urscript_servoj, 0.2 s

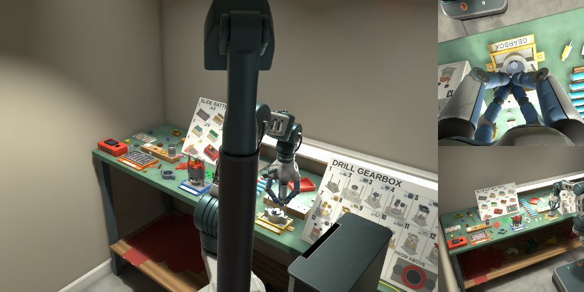R joints 35 48 16 105 0 59 -30, 239 -462 99, 0 0 -100, 59 -80 0, 12, tips 0 -16 157, 16 0 157, 0 15 158, -15 0 158. Torso joints 576. Base. Camera -318 484 791, 61 -67 -41, -73 -68 1
servoj([0.6091, 0.8434, 0.2805, 1.8410, 0.0023, 1.0235, -0.5189])
rq_move(236)
set_thumb([0.000, -0.016, 0.157])
set_index([0.016, 0.000, 0.157])
set_middle([0.000, 0.015, 0.158])
set_ring([-0.015, 0.000, 0.158])
set_torso([0.576])
set_base([0.000, 0.000, 0.0000])

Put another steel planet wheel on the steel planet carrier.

servoj([0.6064, 0.8470, 0.2921, 1.8553, 0.0025, 0.9950, -0.5207])
rq_move(239)
set_index([0.014, -0.001, 0.157])
set_middle([0.000, 0.013, 0.157])
set_ring([-0.013, 0.000, 0.157])
set_base([0.000, 0.000, 0.0004])
